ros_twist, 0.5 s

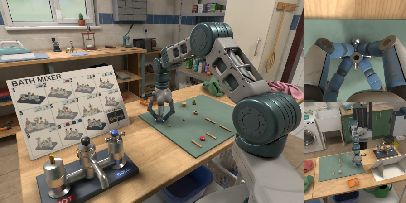R 671 35 28, 0 0 -100, 90 -43 0, 19, tips 0 -16 155, 19 0 154, 0 22 155, -20 0 154. Base. Camera -80 326 478, 87 -28 -41, -30 -95 2

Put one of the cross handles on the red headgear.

twist: {linear: {x: -0.001, y: 0.002, z: 0.064}, angular: {x: 0.00, y: 0.00, z: 0.00}}
gripper: {position: 0.004}
thumb: {thumb_x: 0.000, thumb_y: 0.000, thumb_z: 0.000}
index: {index_x: 0.000, index_y: 0.000, index_z: 0.000}
middle: {middle_x: 0.000, middle_y: 0.000, middle_z: 0.000}
ring: {ring_x: 0.000, ring_y: 0.000, ring_z: 0.000}
cmd_vel: {linear: {x: 0.000, y: 0.000}, angular: {z: 0.000}}
